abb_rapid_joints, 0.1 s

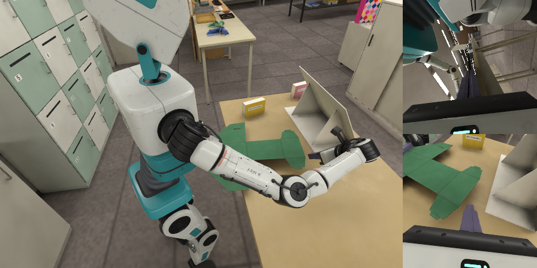R joints 47 40 -30 56 -90 86 -81, 575 -297 57, 14 65 -75, 98 -21 0, 0. L joints -5 15 -14 81 107 -92 -26, 262 17 8, -22 -97 6, 13 -9 -99, 1. Torso joints 377. Base. Camera -99 -632 776, 33 69 -65, 85 -51 -11
T_ROB_R: MoveAbsJ [47.1,40.2,-29.9,55.5,-90.4,86.0,-81.4], vmax, fine, tool0;
T_ROB_R: g_MoveTo 0.0;
T_ROB_L: MoveAbsJ [-4.8,15.4,-14.1,80.6,107.3,-92.5,-25.5], vmax, fine, tool0;
T_ROB_L: g_MoveTo 1.3;
Set_torso [377.1];
Set_base [0.0,0.0,0.0];

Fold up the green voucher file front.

T_ROB_R: MoveAbsJ [45.3,38.5,-30.7,56.2,-91.3,83.1,-80.9], vmax, fine, tool0;
T_ROB_L: MoveAbsJ [-4.8,15.3,-14.1,80.6,107.3,-92.5,-25.6], vmax, fine, tool0;
T_ROB_L: g_MoveTo 0.0;
